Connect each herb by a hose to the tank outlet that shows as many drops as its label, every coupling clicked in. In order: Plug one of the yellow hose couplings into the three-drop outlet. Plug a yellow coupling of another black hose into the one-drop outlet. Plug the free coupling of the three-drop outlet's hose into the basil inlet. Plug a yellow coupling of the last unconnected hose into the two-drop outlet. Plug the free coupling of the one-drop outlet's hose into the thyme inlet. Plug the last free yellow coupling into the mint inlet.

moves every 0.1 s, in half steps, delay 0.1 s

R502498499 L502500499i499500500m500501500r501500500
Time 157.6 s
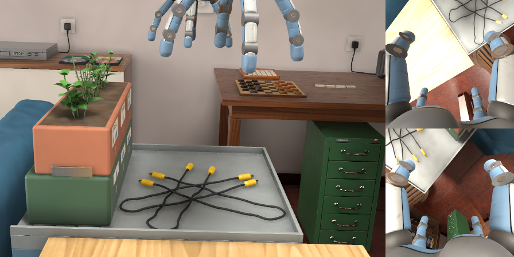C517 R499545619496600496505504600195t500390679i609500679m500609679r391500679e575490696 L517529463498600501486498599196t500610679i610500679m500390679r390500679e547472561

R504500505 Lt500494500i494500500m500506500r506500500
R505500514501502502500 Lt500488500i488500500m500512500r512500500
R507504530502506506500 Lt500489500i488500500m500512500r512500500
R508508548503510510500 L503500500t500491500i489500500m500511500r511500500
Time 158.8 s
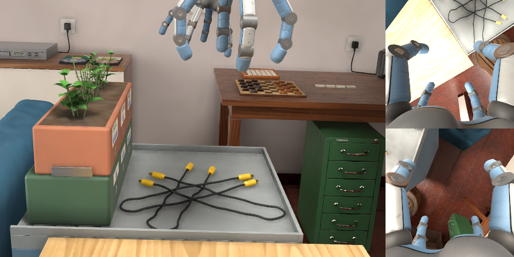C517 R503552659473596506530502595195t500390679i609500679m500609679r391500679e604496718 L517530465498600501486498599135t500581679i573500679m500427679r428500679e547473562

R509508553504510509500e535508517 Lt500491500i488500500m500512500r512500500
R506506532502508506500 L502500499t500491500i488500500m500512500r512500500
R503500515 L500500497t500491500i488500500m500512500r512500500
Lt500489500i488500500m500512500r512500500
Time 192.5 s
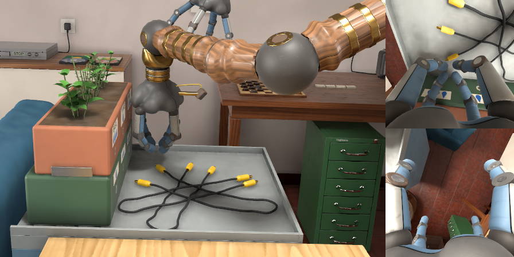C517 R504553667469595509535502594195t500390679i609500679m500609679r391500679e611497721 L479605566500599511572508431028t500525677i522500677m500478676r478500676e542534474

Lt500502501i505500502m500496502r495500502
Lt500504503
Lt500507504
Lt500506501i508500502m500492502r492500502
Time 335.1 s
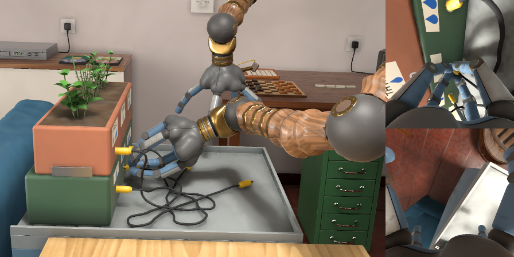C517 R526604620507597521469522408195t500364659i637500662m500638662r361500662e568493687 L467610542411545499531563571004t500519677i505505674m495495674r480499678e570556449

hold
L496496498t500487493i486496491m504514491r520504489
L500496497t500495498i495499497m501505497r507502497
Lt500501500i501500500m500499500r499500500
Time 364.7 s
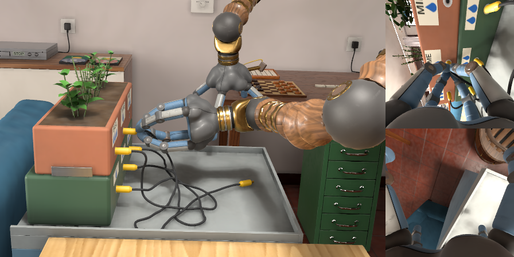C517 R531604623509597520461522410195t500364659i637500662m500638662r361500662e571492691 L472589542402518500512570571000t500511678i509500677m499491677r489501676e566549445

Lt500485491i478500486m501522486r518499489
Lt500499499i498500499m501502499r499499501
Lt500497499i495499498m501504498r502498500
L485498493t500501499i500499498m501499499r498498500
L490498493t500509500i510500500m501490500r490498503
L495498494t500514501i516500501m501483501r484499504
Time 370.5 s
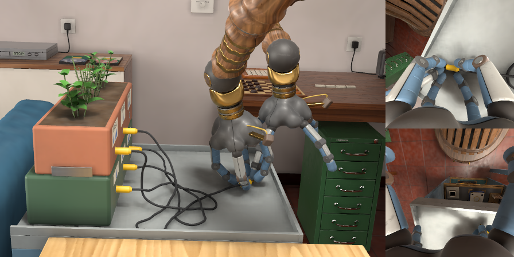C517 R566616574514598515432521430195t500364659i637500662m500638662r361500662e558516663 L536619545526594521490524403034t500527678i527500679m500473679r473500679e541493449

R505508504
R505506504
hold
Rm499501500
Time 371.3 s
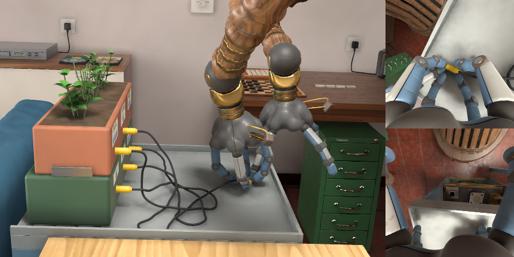C517 R566617574514598514431520430195t500364659i637500662m499640661r361500662e558516663 L536619546526594520490524403031t500525679i525500679m500475679r474500679e541493449

Rm500497501 Lt500495500i494500500m500505500r505500500
Lt500495500i494500500r505500500
Rm501497501 Lt500501500i494500500m500505500r501500500
Li494500499m500505500r500500499
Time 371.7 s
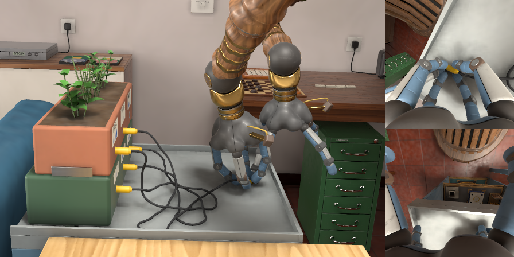C517 R566617574513598514431519430195t500364659i637500662m499637662r361500662e559516663 L536619545526594520490524403022t500521679i519500679m500480679r478500680e541493449

Rm501501499 Li494500499m500505500
Li494500500m500505500
Rm500503498 Li495500500m500505500
Rm500503498 Li500499500m500505500
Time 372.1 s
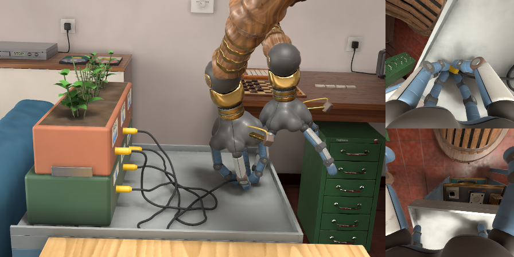C517 R567618575514598515431520430195t500364659i637500662m500635663r361500662e558516663 L536619545526594521490524403019t500523679i513500680m500485679r477500679e541493449

Rm500504498 Lm500506500
Lt500498499i495499498m500503498r503501499
Rm500504498 Lt500495498i490499496m500506496r507500497
Lt500494497i489500495m500506495r508500496
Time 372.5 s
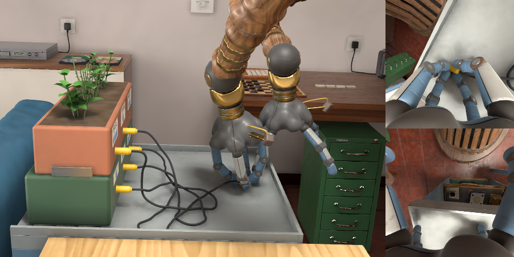C517 R567618575514598515432521430195t500364659i637500662m500638662r361500662e558516663 L536619545526594521490524403015t500523679i512501679m499489679r478500679e541493449

Rm499503498 Li491500495
L501502502t500495497m501505497r508502496
Lt500496498m502504498
Lt500496498i492499495m502505497
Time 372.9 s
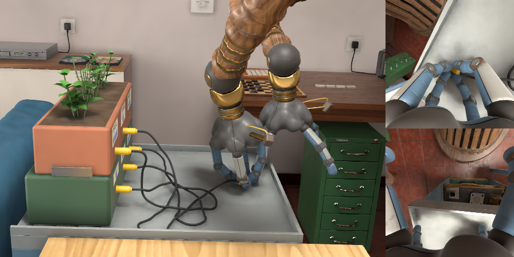C517 R567617574514598515432521430195t500364659i637500662m500639661r361500662e558516663 L536619545526594521490524403011t500521678i509501678m499490677r479499678e541493449

Lt500495498i491499495m502506497r509502496
Rm500500499 Lt500494497i489499494m502507496r510503495
Rm500499500 Lm501509495r511503495
hold
R502496503m501500500 Lt500492496i486498492m501512493r513503493
R504492502 Li486498491m501513492r514503492
R508486504 L503500500
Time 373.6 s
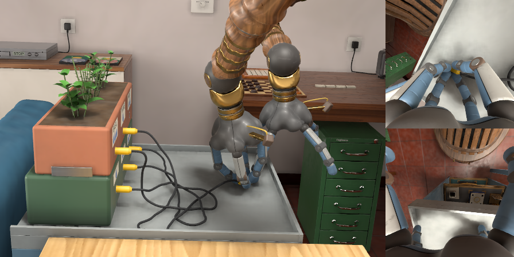C517 R567617575514598515432521430195t500364659i637500662m500638662r361500662e558515663 L536619546526594521490524403010t500520678i509501678m499491677r480499678e541493449

R513476511 L503498500t500492496
R517468517 L501494502i487498492r513504493
R521464525 L500490500
R516462543500496497500e511468539 L500488500t500495498i491498495m502507496r508504496
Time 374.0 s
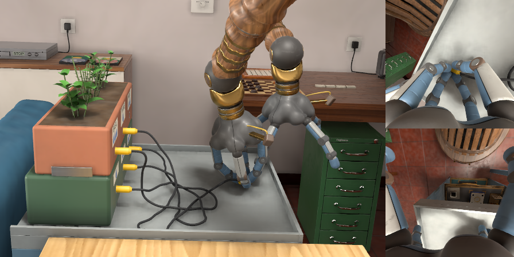C517 R569612577514598515431520430195t500364659i637500662m500638662r361500662e559512667 L536618546526594521490524403009t500520678i508502677m498492676r480499678e541492448

R510460565500492497500e519454556 L501484502
R508462578502490499500 L500482500
R507462584502488499500 L500480500t500494497i491497495
R504464586502488499500 L498480501
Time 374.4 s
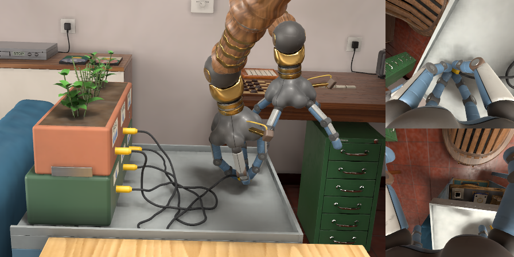C517 R571603591514598516436521426195t500364659i637500662m500638662r361500662e565502682 L536615545526594521490524403009t500521679i508503677m497492676r480499678e541490447

R501468589503488498500 L497480500
R496472590503488498500e546448566 L499482498
R491474593502488499500e554448567 L499484498
R489476597500486500500e563450565 L500490500
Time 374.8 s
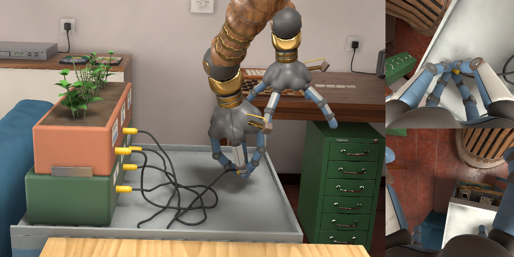C517 R570596611513598518444522420195t500364659i637500662m500638662r361500662e577491698 L535611545526594520490524403009t500521678i508503677m497492676r480499678e542488446

R488478598501486502500e563450563 L501494502
R488478598503488500500
R488478595502488499500
R487474594500488500500
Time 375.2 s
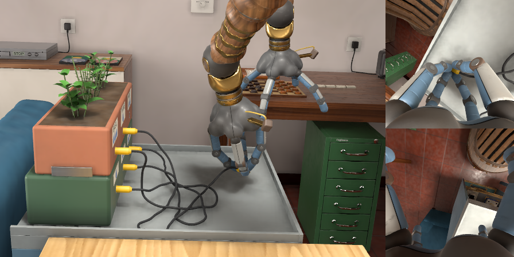C517 R567592633511598519453522415195t500364659i637500662m500638662r361500662e593481711 L535610545526594520490524403009t500521678i508503677m497492676r480499678e542487446

R488476595501488502500e567448537
R490478587503488500500e561456532 Lt500493496r508505496
R492482573503490500500e549468523
R494488549500494500500
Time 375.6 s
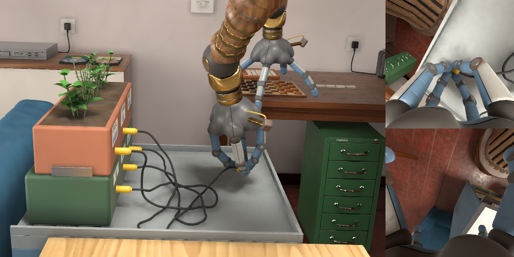C517 R564587653509598520461522411195t500364659i637500662m500638662r361500662e607471719 L535610545526594520490524403009t500521678i508503677m497492676r480499678e542488446

R498494521
R501498502503500500500
hold
hold
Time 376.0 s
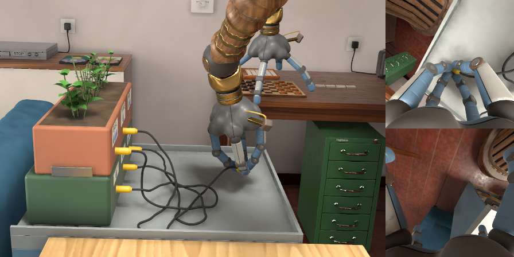C517 R564586657509597521463522410195t500364659i637500662m500638662r361500662e609470720 L535610545526594520490524403009t500521678i508503677m497492676r480499678e542488446

hold
R503498500
hold
hold
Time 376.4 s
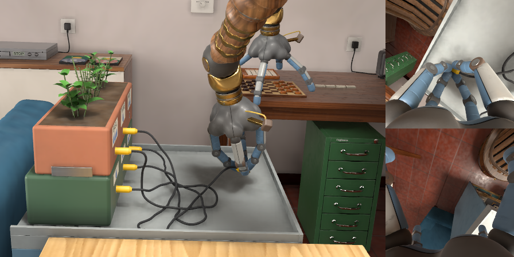C517 R564586657509597521463523410195t500364659i637500662m500638662r361500662e609470720 L535610545526594520490524403009t500521678i508503677m497492676r480499678e542487446

L498496501498494501500
L494490505495488504500e491484512
L484482509493476508500e490468520
L476474515490466510500t500492496i490497494m503507496r510506495e487458527
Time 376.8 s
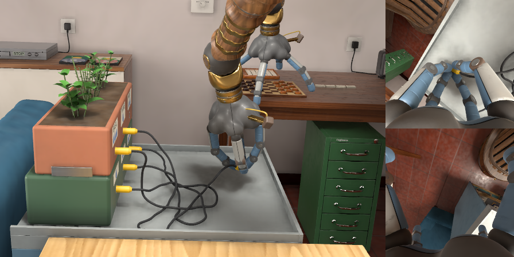C517 R564586657509597521463523410195t500364659i637500662m500638662r361500662e609470720 L532608546522596520499520402009t500521678i508503677m497492676r480499678e541483448

L470468520489456513500e486450532
L467464522489450513500t500491495i488497493m503509494r511506494e488448534
L467462522492448513500t500490495i487497492m503511494r513506493e488452538
L465464523493448515500i486497492m503511493r514506493
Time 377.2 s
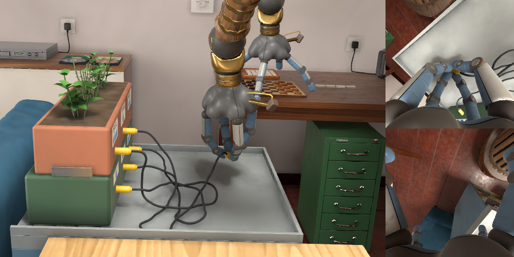C517 R564586657509597521463523410195t500364659i637500662m500638662r361500662e609470720 L525601551506598517533514407009t500521678i507503677m497493676r480499678e538472455

L464468522496446515500
L467474522499446516500
L465480520499448516500e490492530
L464486522502448516500e490500530
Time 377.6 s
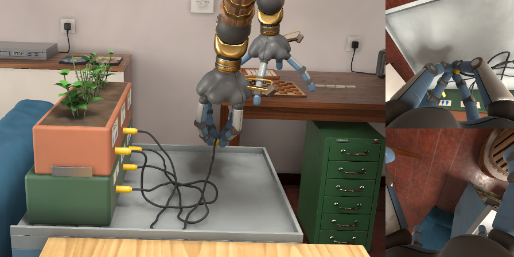C517 R564586657509597521463523410195t500364659i637500662m500638662r361500662e609470720 L516596556489598514565518426008t500520678i507503677m496493676r480499678e536467461

L464492522505446516500e489518525
L467496522506446518500e488530521
L467496522509448518500e487538519
L465496523511450519500e489542518
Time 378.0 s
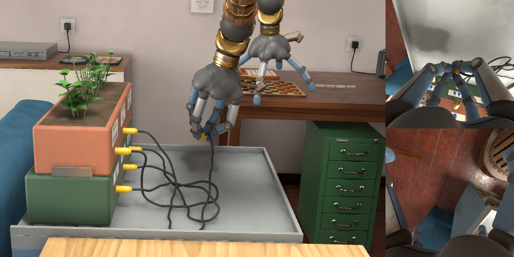C517 R564586657509597521463523410195t500364659i637500662m500638662r361500662e609470720 L507595561472595510586530458008t500520678i507503677m496493676r480499678e534472466

L464496522514450519500e490546520
L465498520517450520500e491554519
L465494520518450521500e491554519
L467494522520452520500e491554519
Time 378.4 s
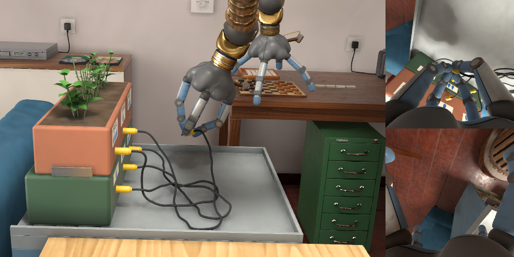C517 R564586657509597521463523410195t500364659i637500662m500638662r361500662e609470720 L498594566455589507589545496008t500520678i507503677m496493676r480499678e532482469

Re493502498 L467490522523454521500e494554519
L465488520524454522500e496556518
L464484522525456521500e498560521
L467484522527458523500e499560523
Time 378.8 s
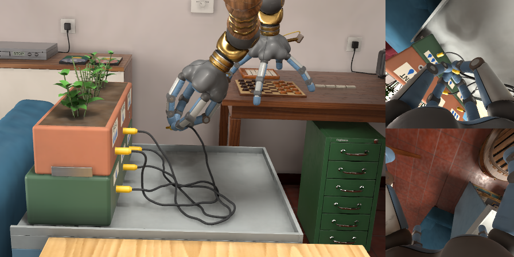C517 R564586657509597521463523410195t500364659i637500662m500638662r361500662e609470720 L489591572440580504576555534008t500520678i507503677m496493676r480499678e531493473

L465484520529460523500e501556522
L464486519529462523500e502558523
L462488516524468519500e502548523
L461494511519476516500e501534522
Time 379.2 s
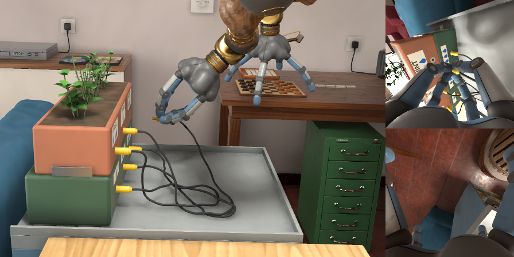C517 R564586657509597521463523410195t500364659i637500662m500638662r361500662e609470720 L480587576428570500553555564008t500520678i506503677m496493676r480499678e532504477

L463500507513486511500e501522514
L467502502506494505500t500492495i489497493m504508495r512505493e501516512
L476500498i491497494m504507496r510505494e500506507
L486500498501500502500t500493496i492497495m504506497r509505495e500500503
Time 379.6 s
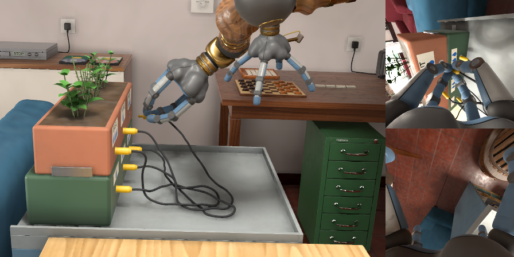C517 R564586657509597521463523410195t500364659i637500662m500638662r361500662e609470720 L472588577425566499546553571008t500521678i507503677m496493676r480499678e532507480

L496500498e500502503
hold
hold
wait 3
L502498496
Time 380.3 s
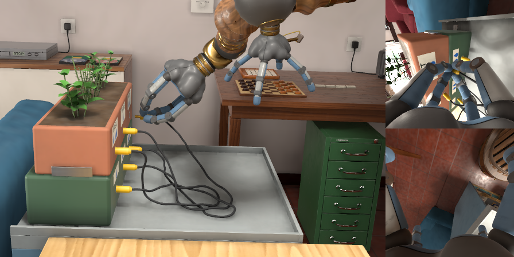C517 R564586657509597521463523410195t500364659i637500662m500638662r361500662e609470720 L472588577425566499546553571008t500521678i507503677m496493676r480499678e532507480

hold
hold
hold
L496498498
L492498499501498502500
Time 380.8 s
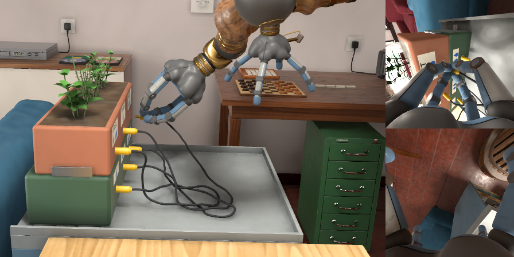C517 R564586657509597521463523410195t500364659i637500662m500638662r361500662e609470720 L471588577425566499546553571008t500521678i507503677m496493676r480499678e532507479

L489498498500498503500
L489498498500498503500
L490498497
L493498498
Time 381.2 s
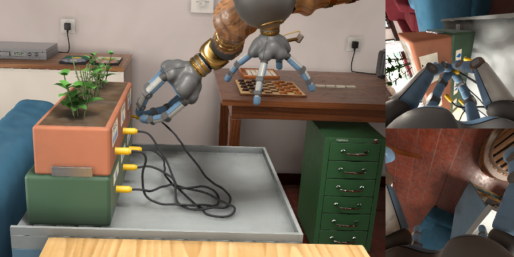C517 R564586657509597521463523410195t500364659i637500662m500638662r361500662e609470720 L469588577424565498544554572008t500521678i507503677m496493676r480499678e532508480

L492496499
L492496499
Li491497495m504507496r511505495
Lt500492496i489496494m504508495r513505494
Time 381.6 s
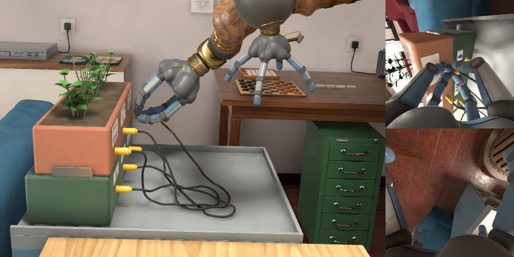C517 R564586657509597521463523410195t500364659i637500662m500638662r361500662e609470720 L468588577424565498544554572008t500521678i507504677m496493676r479500678e532508480

Lt500491496i488496493m504510494r514505493
Lt500491495i487496492m504511493r515505492
hold
L499498496
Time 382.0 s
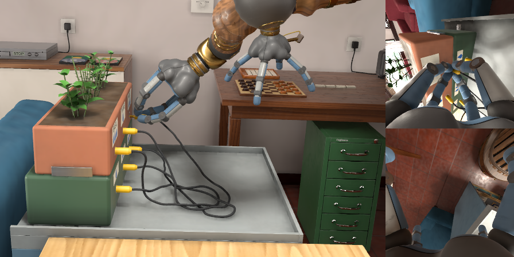C517 R564586657509597521463523410195t500364659i637500662m500638662r361500662e609470720 L468588577424565498544554572008t500521678i506504677m496494676r479500678e532508480

L505498496e498494504
L505496496e498494504
L504494499t500492496i490496493m504508495r513504493
L502494499t500494497i492496495m504505497r510504495
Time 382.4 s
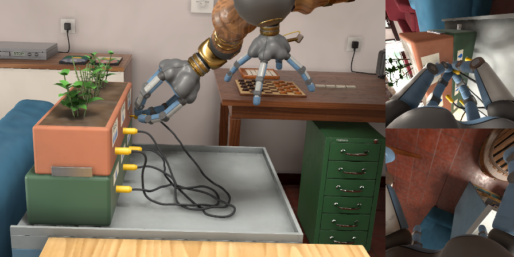C517 R563586657509597521463523410195t500364659i637500662m500638662r361500662e609470720 L468587577424565498544554572007t500520678i506504677m496494676r479500678e532507480

L497496500
L493498498
hold
L498498497
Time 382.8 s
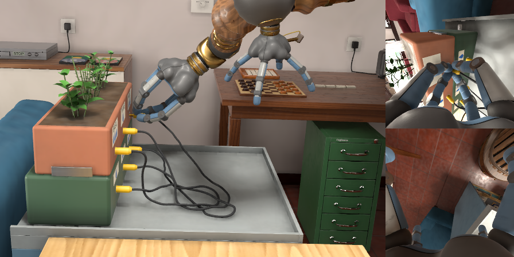C517 R564586657509597521463523410195t500364659i637500662m500638662r361500662e609470720 L467587577424565498544554572008t500521678i506504677m496493676r479500678e532507480

Lt500493496i490496494m504507495r512505493
Lt500492496i489496493m504509494r514505492
Lt500491496i487496492m504510494r515505492
L498500497500500503500t500489494i484496490m504513492r518505490
L498500497501500512500t500484491i478496484m504519486r524505485
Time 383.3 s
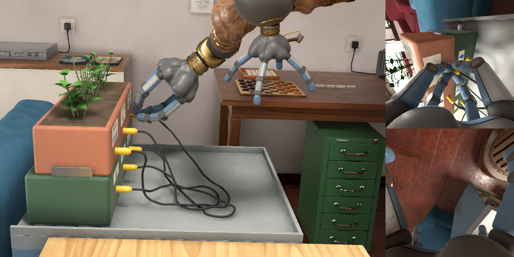C517 R564586657509597521463523410195t500364659i637500662m500638662r361500662e609470720 L467587577424565498544554572008t500520678i506504677m496493675r480500678e532507481

L498500497500500520500i477496484m504520486r525504485e507534502
L496500495499500526500t500484491r525505484e513554501
L495500496499502528500i478496484e518564497
L495502496500502530500e520568497
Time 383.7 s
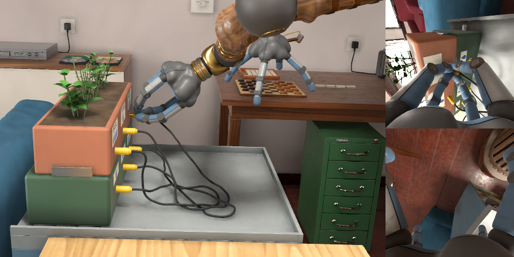C517 R564586657509597521463523410195t500364659i637500662m500638662r361500662e609470720 L466587577415553498536560571005t500520677i505505676m495495674r480499677e534516480

L495500496500500527500e522564499
L492498496501500519500
L492498496
hold
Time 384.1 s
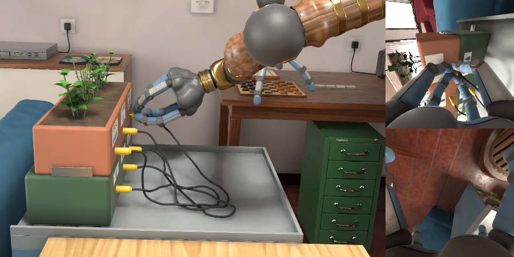C517 R564586657509597521463523410195t500364659i637500662m500638662r361500662e609470720 L466587577409541499528565571005t500519677i504505675m495495674r480499677e537525479

hold
L496498495t500492496i489497493m503510494r513503494e504512499
L499498496t500501500i499500500m500501500r501500500e509522496
Li501500500m500499500r499500500e507516500
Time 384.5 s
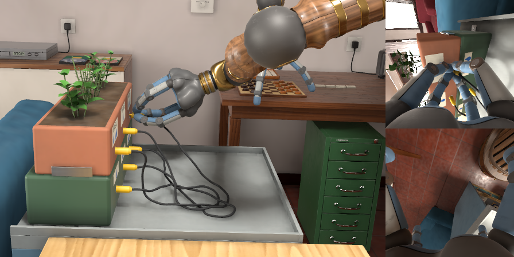C517 R564586657509597521463523410195t500364659i637500662m500638662r361500662e609470720 L467587577408540499528565571005t500520677i505505676m495495674r480499677e538527479

Lt500501499i501500499m500499499r499500499
Lt500501499i502500499m500498499r499501499
Lt500502499
Lt500502500r501501500
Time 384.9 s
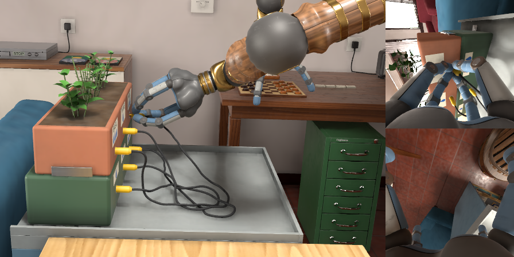C517 R564586657509597521463523410195t500364659i637500662m500638662r361500662e609470720 L466587577408540499527565571010t500522677i507505676m494493674r477499677e538527478

L506498498500500503500i501500500m500499500
L520506497499500513500r502500499e514536502
L538514497499500523500t500500502i509495503m506491505r500501501e531568502
L545520497500500530500t500498502r498501501e540580503
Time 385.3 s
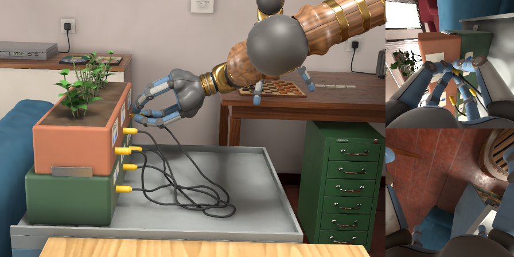C517 R564586657509597521463523410195t500364659i637500662m500638662r361500662e609470720 L469588577406534499523567571013t500524677i509505676m495491674r478499677e541534478

L543518498500500530500t500497501e539574506
L530514498500500520500t500495500m501497501e526548505
Lt500499500i499499500m500501500r501500500
Lt500489494i483499491m500517490r517500492
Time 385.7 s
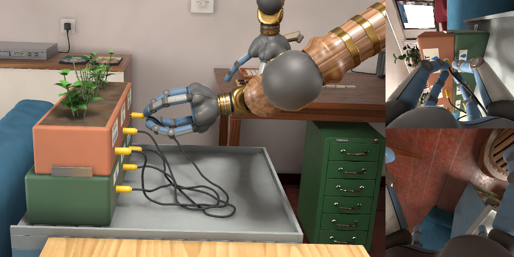C517 R564586657509597521463523410195t500364659i637500662m500638662r361500662e609470720 L476591577402518499512570571018t500520679i517500679m500483679r476500679e547544479

L502498499t500498500i498500500m500502500r502500500
Lt500497501i499500501m500502501r502500501
Lr498500504
Lt500497501r502500502
